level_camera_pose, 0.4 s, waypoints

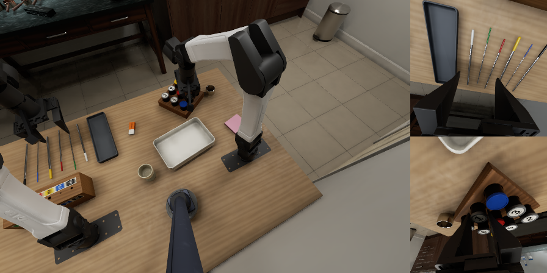R -67 572 514, -9 94 34, -97 0 -25, 36. L -519 517 291, -1 100 5, -88 1 -47, 75. Camera 627, 0 87 49, 100 0 0
R483643379491594534403500475036 L370629323499600505412501453075

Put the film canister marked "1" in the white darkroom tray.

R483643379491594534403500475029
